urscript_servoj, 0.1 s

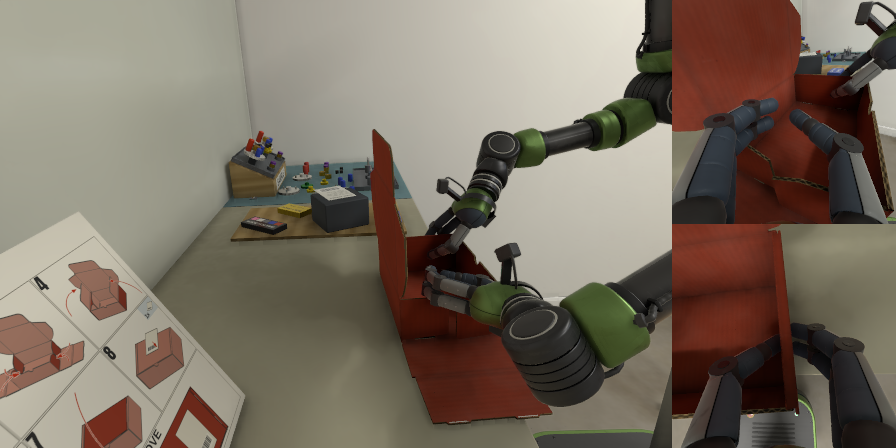R joints -7 -18 98 52 -51 55, 470 -110 43, 65 4 -76, 5 -100 -1, 3, tips 0 -7 141, 12 13 145, -12 14 145. L joints 12 5 57 72 -101 -36, 490 69 83, 54 -84 -8, -83 -52 -18, 14, tips 0 15 145, 12 -15 146, -12 -18 146. Torso joints 752. Base. Camera 622 648 399, 4 -93 -35, -100 -2 -6
servoj([-0.1203, -0.3129, 1.7154, 0.9125, -0.8890, 0.9594]) # right
rq_move(249) # right
set_thumb([0.000, -0.007, 0.141]) # right
set_index([0.012, 0.013, 0.145]) # right
set_middle([-0.012, 0.014, 0.145]) # right
servoj([0.2018, 0.0878, 1.0035, 1.2589, -1.7685, -0.6312]) # left
rq_move(226) # left
set_thumb([0.000, 0.015, 0.145]) # left
set_index([0.012, -0.015, 0.146]) # left
set_middle([-0.012, -0.018, 0.146]) # left
set_torso([0.752])
set_base([0.000, 0.000, 0.0000])

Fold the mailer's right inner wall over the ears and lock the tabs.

servoj([-0.1230, -0.2952, 1.6572, 0.9227, -0.8712, 0.9319]) # right
rq_move(255) # right
set_thumb([0.000, 0.014, 0.129]) # right
set_index([0.012, -0.006, 0.137]) # right
set_middle([-0.012, -0.006, 0.136]) # right
servoj([0.2016, 0.1022, 0.9561, 1.2665, -1.7615, -0.6834]) # left
rq_move(224) # left
set_thumb([0.000, 0.016, 0.145]) # left
set_middle([-0.012, -0.017, 0.146]) # left
set_torso([0.751])
